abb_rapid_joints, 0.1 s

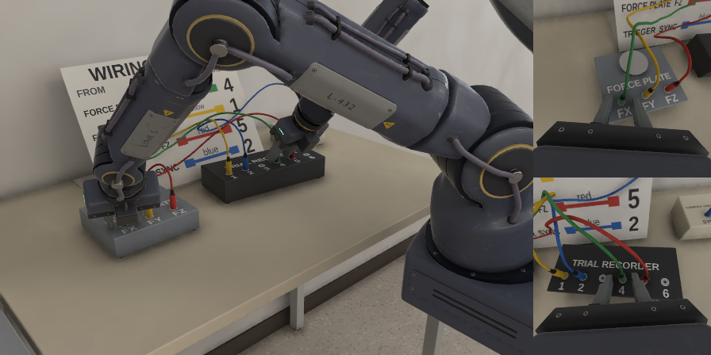R joints -40 62 -13 91 -87 25 110, 584 53 74, 65 0 -76, 0 -100 0, 34. L joints 57 43 28 90 9 19 -75, 559 437 62, 61 -22 -76, -34 -94 0, 34. Torso joints 505. Base. Camera -212 768 488, 70 -59 -40, -65 -76 -1
T_ROB_R: MoveAbsJ [-39.9,62.4,-12.7,91.0,-86.7,25.3,109.7], vmax, fine, tool0;
T_ROB_R: g_MoveTo 34.4;
T_ROB_L: MoveAbsJ [56.5,43.5,27.8,89.7,8.5,18.5,-75.3], vmax, fine, tool0;
T_ROB_L: g_MoveTo 33.8;
Set_torso [505.3];
Set_base [0.0,0.0,0.0];

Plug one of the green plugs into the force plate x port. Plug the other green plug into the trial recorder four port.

T_ROB_R: MoveAbsJ [-40.2,61.8,-12.6,91.6,-86.5,25.5,109.6], vmax, fine, tool0;
T_ROB_L: MoveAbsJ [56.8,42.8,28.0,90.2,8.6,18.8,-75.2], vmax, fine, tool0;
Set_base [-0.1,0.0,0.0];
